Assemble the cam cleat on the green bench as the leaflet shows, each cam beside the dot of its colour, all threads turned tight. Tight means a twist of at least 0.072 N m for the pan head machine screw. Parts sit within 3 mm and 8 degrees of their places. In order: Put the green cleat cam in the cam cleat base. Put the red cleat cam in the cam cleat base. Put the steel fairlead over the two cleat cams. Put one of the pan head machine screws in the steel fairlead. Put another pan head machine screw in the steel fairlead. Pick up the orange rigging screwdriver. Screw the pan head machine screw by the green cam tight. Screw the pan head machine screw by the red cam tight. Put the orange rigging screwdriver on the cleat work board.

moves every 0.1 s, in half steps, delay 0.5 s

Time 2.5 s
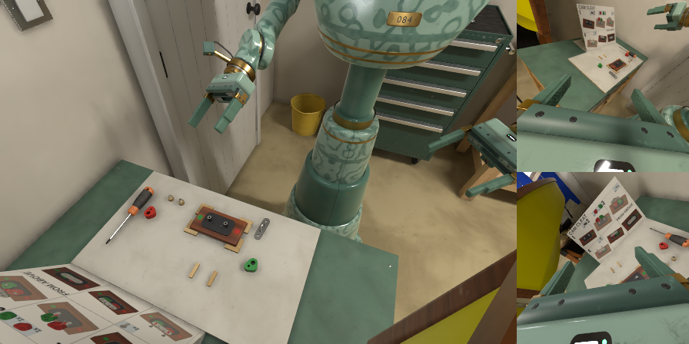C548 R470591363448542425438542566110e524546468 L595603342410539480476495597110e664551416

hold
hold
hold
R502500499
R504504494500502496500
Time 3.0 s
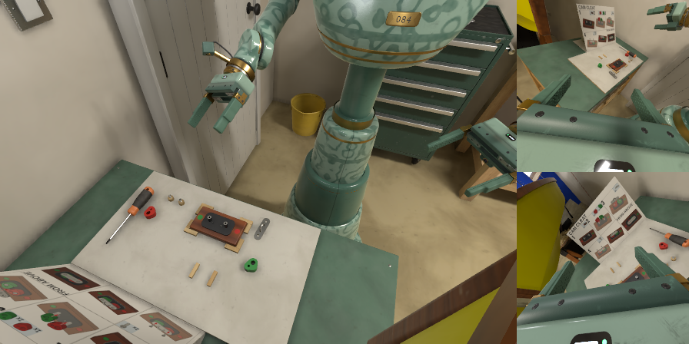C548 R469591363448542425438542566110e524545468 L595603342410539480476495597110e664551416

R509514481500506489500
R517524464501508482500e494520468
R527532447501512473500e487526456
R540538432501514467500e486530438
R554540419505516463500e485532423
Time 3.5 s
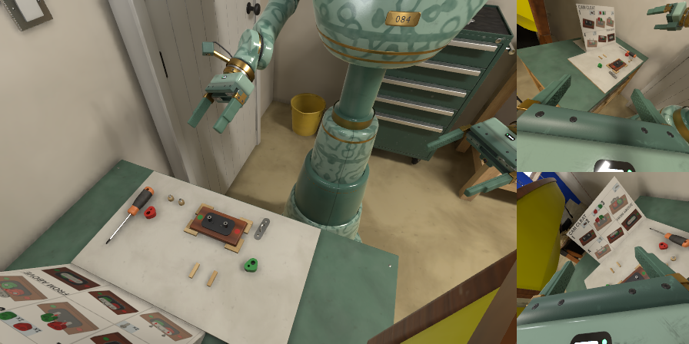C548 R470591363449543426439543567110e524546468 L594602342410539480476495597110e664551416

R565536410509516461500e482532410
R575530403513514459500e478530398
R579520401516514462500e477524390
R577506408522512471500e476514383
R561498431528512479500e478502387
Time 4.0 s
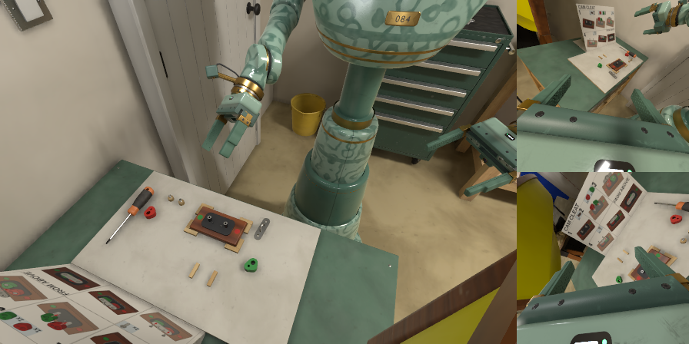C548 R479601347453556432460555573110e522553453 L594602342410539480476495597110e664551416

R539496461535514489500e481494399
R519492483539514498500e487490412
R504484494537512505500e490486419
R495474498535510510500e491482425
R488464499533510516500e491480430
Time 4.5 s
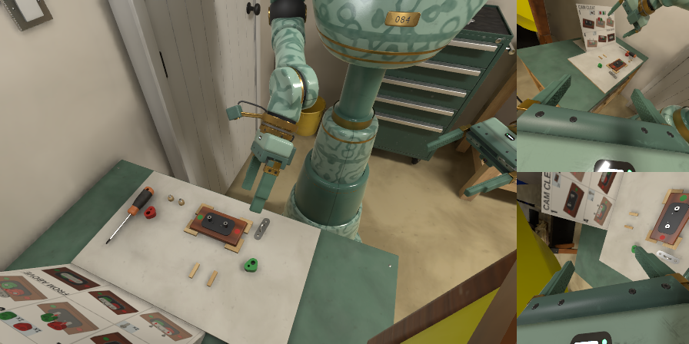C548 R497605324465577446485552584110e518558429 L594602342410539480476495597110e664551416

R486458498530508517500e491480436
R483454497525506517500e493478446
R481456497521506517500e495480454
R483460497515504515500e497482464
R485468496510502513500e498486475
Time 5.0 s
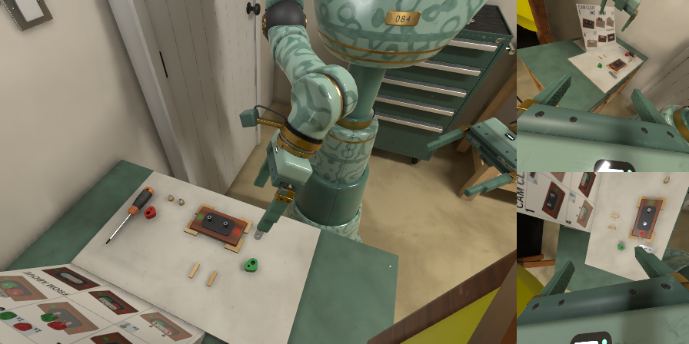C548 R500601320457588479496522598110e514555405 L594603342410539480476495597110e664551416

R490480498506502508500e497492484
R496490500
hold
hold
hold
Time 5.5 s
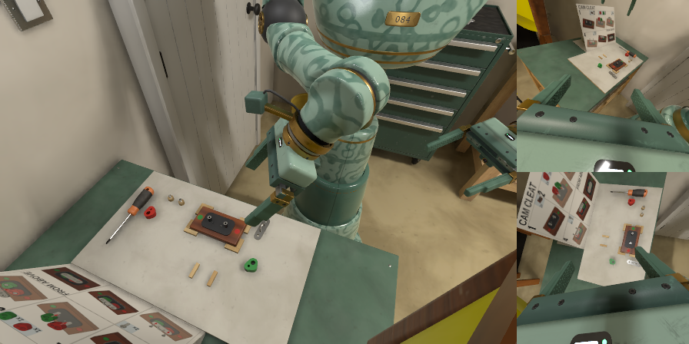C548 R496589319443582498499501600110e512549390 L594603342410539480476495597110e664551416

hold
R500504500
R500508500e500508500 Le505506502
R500512500e500514500 L500498500
R501514502e502516499 Le508512503
R501518502e500518500 Le511514504
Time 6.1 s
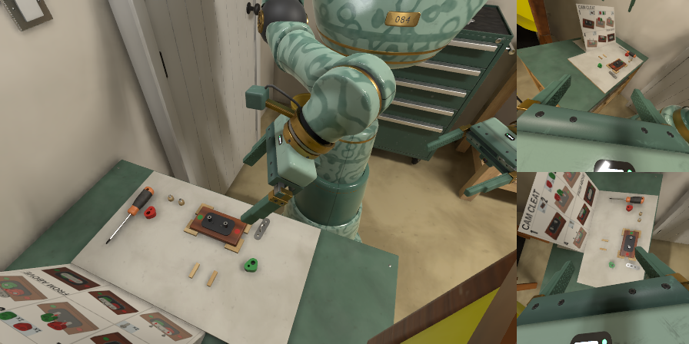C548 R495588319441581499499500600110e512549389 L594602342410539480476495597110e664551416

R500522500e500524500 Le512516503
R498524501e500526500 L499498503e513520505
R500528500e500530500 Le515522504
R500532500e500532500 Le516524502
R500532500e502534499 Le516526502
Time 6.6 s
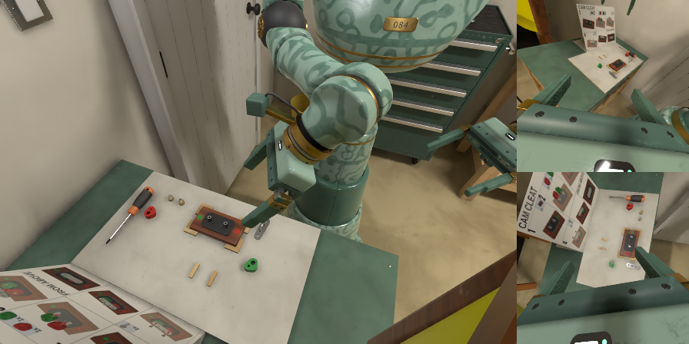C548 R495591319441581500499500600110e512551389 L594602342410539480476495597110e665553416

R500536500e502538499 Le518528501
R501538502e500540500 Le520530500
R501540502e500542500 Le519530498
R498542501e500542500 Le519530498
R498542501e500542500 L498498501e518530496
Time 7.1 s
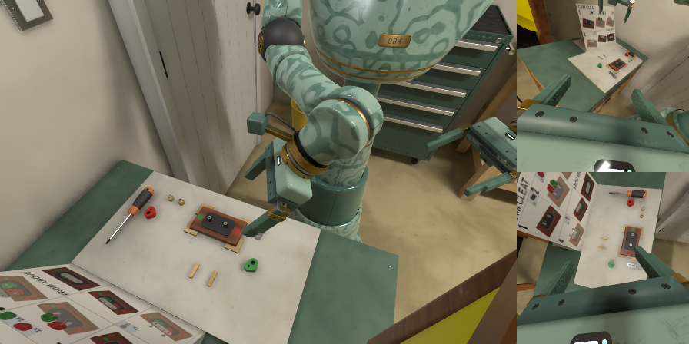C548 R495599319441581500499500600110e512558389 L594602342410539480476495597110e669558417

R500544500e499542498 Le518530496
R500544500e499542498 Le518530496
R500544500e499542498 Le517530494
R501544502e500542500 Le517528494
R501546502e500542500 Le516528493
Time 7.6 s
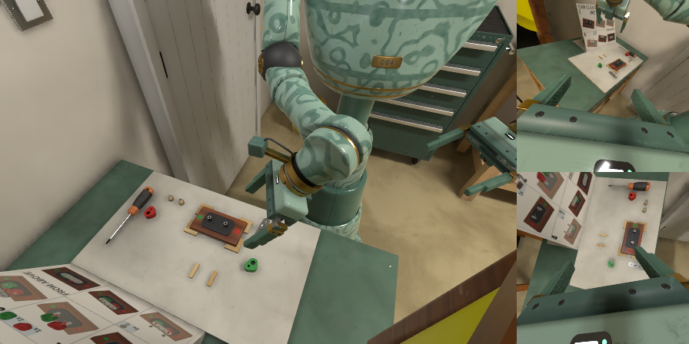C548 R495610319441581500499500600110e512570389 L595602342410539480476495597110e674566417

R500542500e499542498 Le516528493
R500538500e499542498 Le516528491
R500538500e500542500 L499500503e516528491
R498540501e500542500 Le516528491
R498538501e502542499 Le515528489
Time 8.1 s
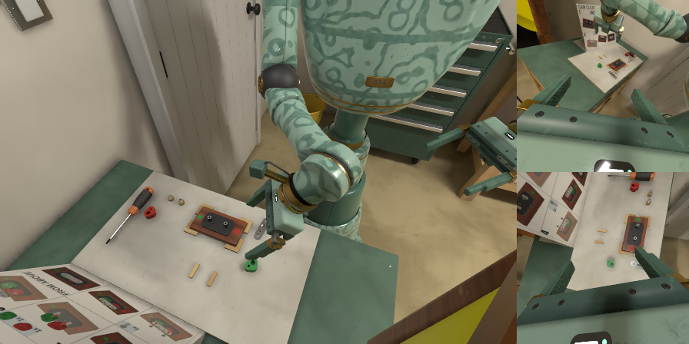C548 R495622319441581500499500600110e511581389 L594602342410539480476495597110e679574416

R500536500e502542499 Le514528487
R501534502e502544499 Le514528487
R500530500e504544498 Le513528485
R500526500e504536498 L498500501e512522488
R500524500e501528497 Le509518490
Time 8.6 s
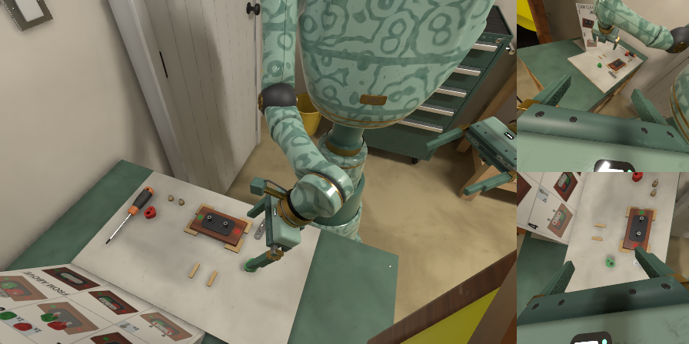C548 R495634319441581500499500600110e511593389 L595602342410539480476495597110e684582414

R500520500e499520498 Le506514493
R500516500e499518498 Le504512494
R500512500e500514500
R501510502e500510500 L501502502
R501506502e500506500
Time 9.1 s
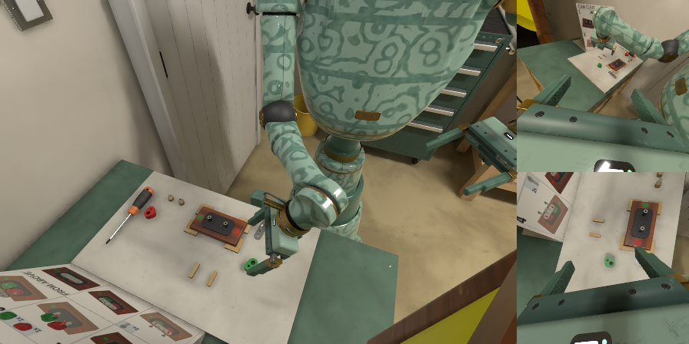C548 R495642319441581500499500600110e512604389 L594602342410539480476495597110e688589410

hold
hold
R500504500500500500460
R498524501500500500460
R498546501500500500460
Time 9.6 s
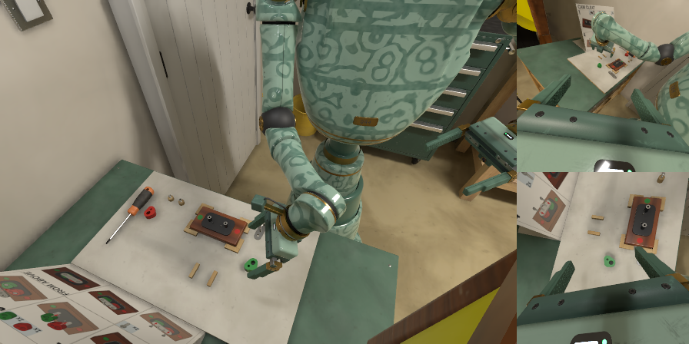C548 R495646319441581499499500600110e512609389 L595602342410539480476495597110e689591409

R498552501
R499544503500500500500
R501526502500500500460
hold
R500502500
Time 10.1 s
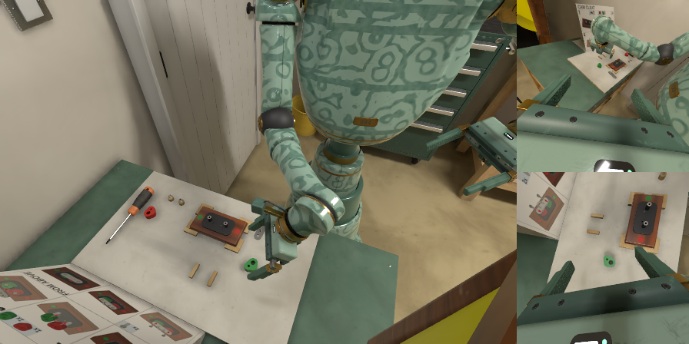C548 R495649319441581500499500600110e511609389 L595602342410539480476495597110e689592409

hold
hold
hold
hold
hold
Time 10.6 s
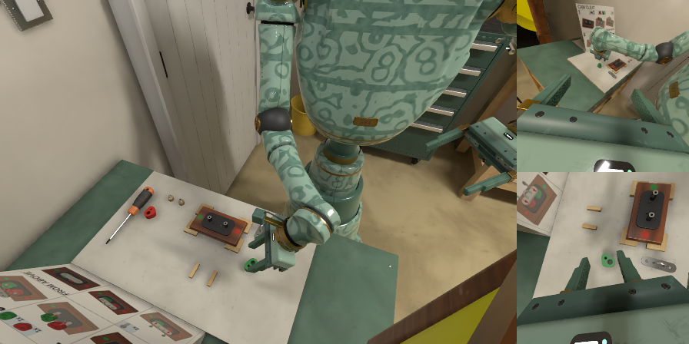C548 R495657319441581500500500600049e509609389 L595603342410539480476495597110e689592409

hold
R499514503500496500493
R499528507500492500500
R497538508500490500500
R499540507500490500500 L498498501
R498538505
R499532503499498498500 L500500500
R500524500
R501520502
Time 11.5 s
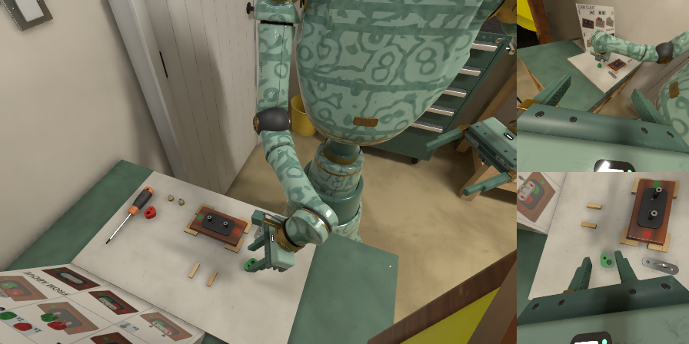C548 R495660319441581498497500600042e508609390 L595603342410539480476495597110e689592409

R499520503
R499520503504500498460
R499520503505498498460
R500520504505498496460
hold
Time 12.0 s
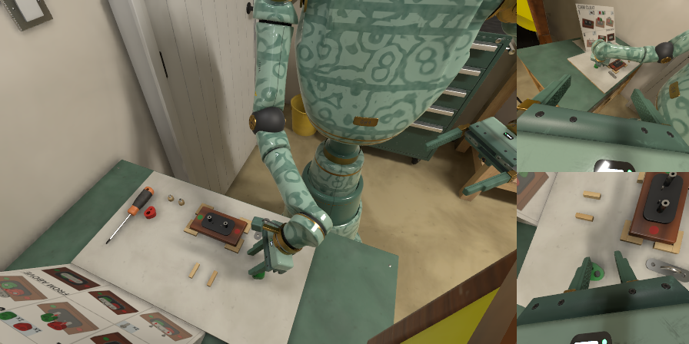C548 R494669320440580495492501600041e505609390 L595602343410539480476495597110e689592409

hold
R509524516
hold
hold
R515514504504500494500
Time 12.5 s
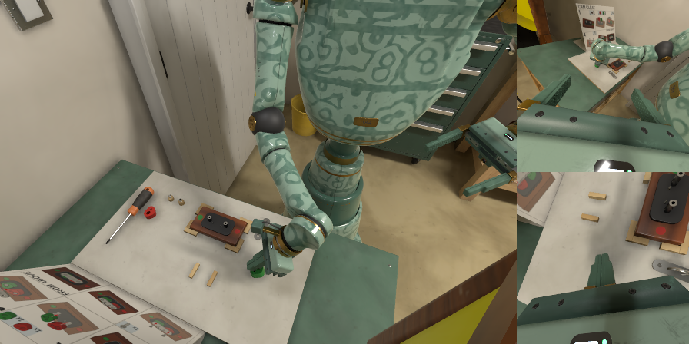C548 R494668318440579493491503600000e505609390 L594603342410539480476494597110e689592409

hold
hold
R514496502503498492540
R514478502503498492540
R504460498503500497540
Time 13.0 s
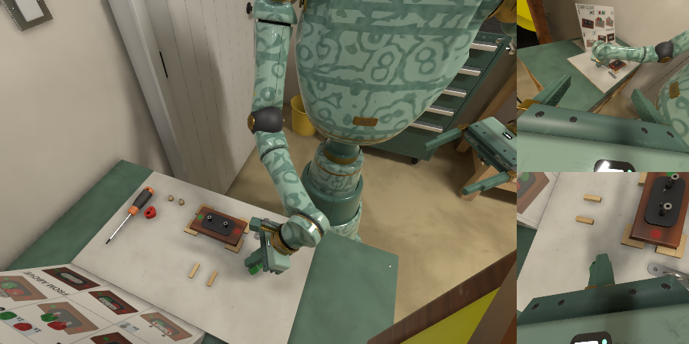C548 R492669320439579494492501600000e505609390 L594602342410539480476495597110e689592409

R500458500502500499520
R498474501
R498492501
hold
hold
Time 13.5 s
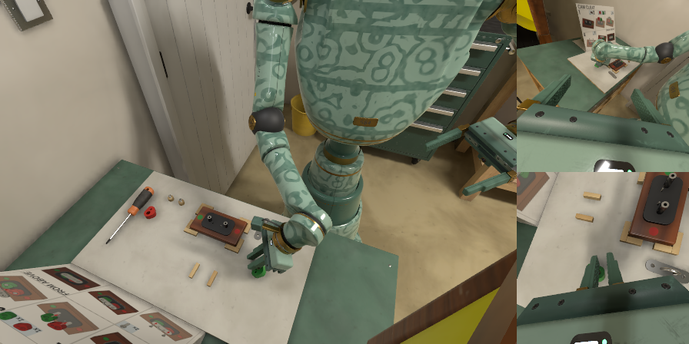C548 R494667320441580495491500600030e505609391 L595603342410539480476495597110e689592409

hold
hold
hold
R510482493500496500500
R518470487499490498500
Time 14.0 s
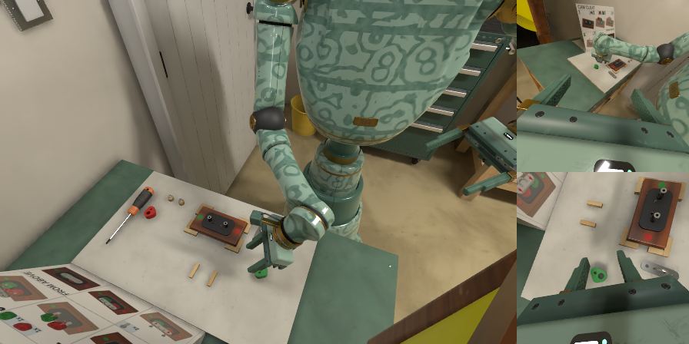C548 R494662320441581496491499600050e506610392 L594602342410539480476495597110e689592409

R525484482499486498500
R525504482500486500500
R517508488500490500500
hold
hold
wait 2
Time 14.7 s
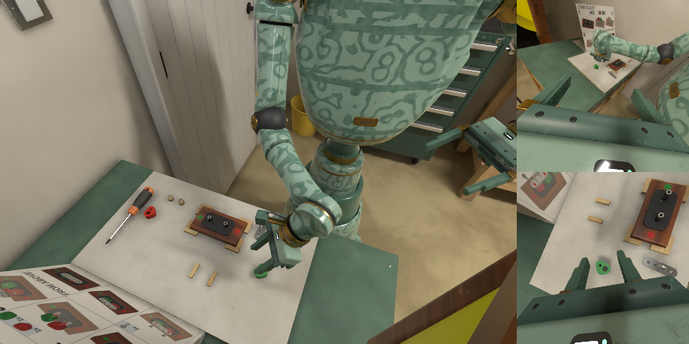C548 R498658317442581491484500599050e507610391 L594602342410539480476495597110e689592409

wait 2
R498518501500500500493
R498536501
R500544500
R500542500
R500534500498498501500
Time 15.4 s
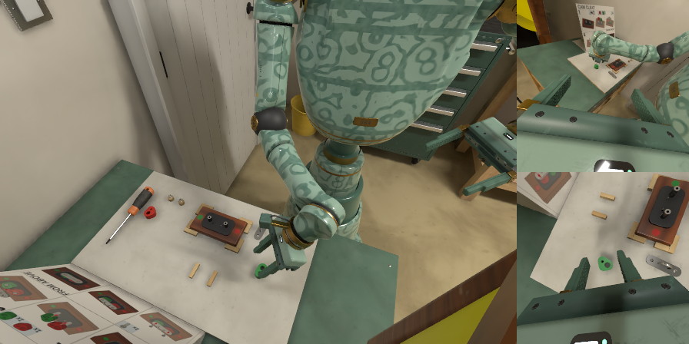C548 R500659316443581489481500598050e507609390 L594603342410539480476495597110e689592409

R500524500
hold
R500502500
hold
R501500502500500500460
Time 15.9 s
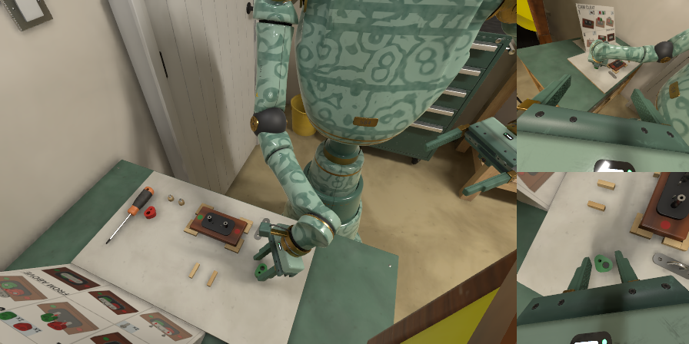C548 R499669316442581489481500598043e506608389 L594603342410539480476495597110e689592409

R501500502500500500460
R500500500500500500461
hold
hold
hold
R500476500
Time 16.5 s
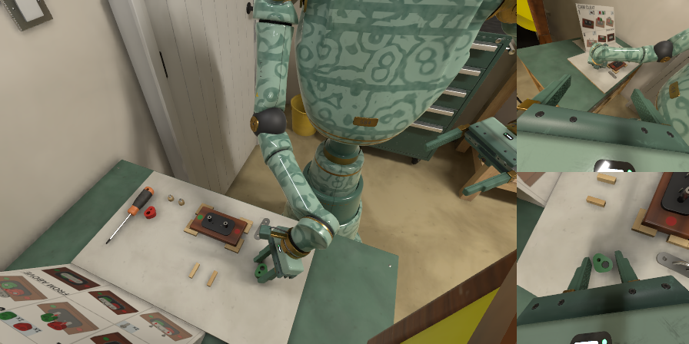C548 R499671316442581488480500598039e506608388 L594603342410539480476495597110e689592409

R499452503502498499500e487506515
R485438520505484496500
R468436541507468490500
R449458562508452488500
R437484579508436488500
R431498586505428491500
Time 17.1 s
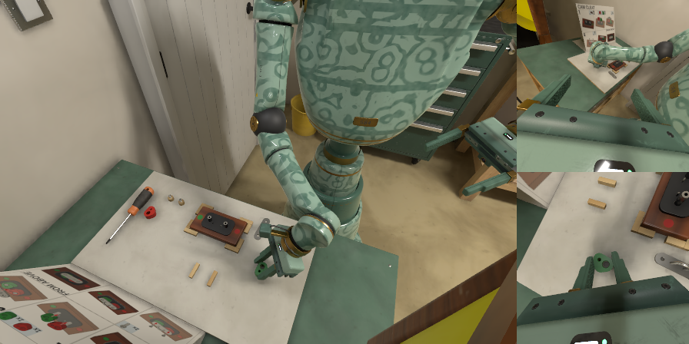C548 R500668316443581488480500598031e506608389 L594603342410539480476495597110e689592409

R432500587501426493500
R433500589498426495500
R435500590495426498500
R439498584490430502500
R446496575488436503500
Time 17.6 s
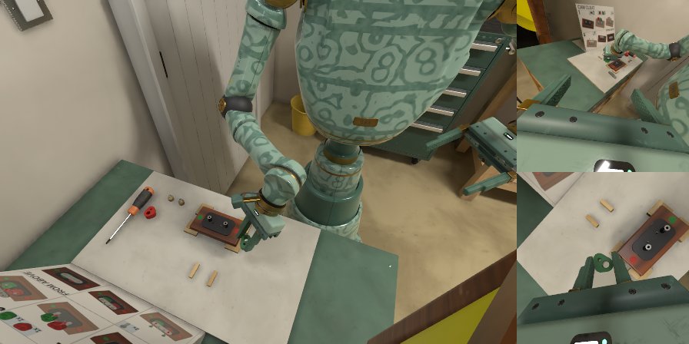C548 R488657331459586471441499581031e484610409 L594603342410539480476495597110e689592409

R460498557491450504500
R471502544493464503500
R485502524495482502500
R493500510498494501500
hold
